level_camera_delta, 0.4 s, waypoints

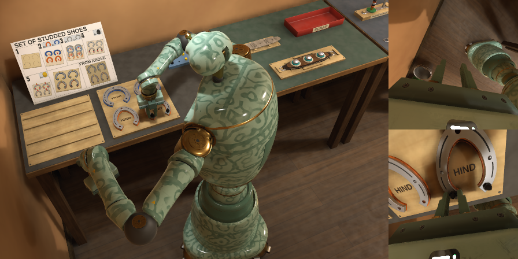R -209 1268 1154, -1 100 0, 94 1 33, 20. L -329 1178 692, 0 100 0, 70 -1 71, 35. Base. Camera 1303, -1 77 64, 100 1 0

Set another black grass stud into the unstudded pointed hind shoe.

R500496500500501500506 L500500500 B500500500
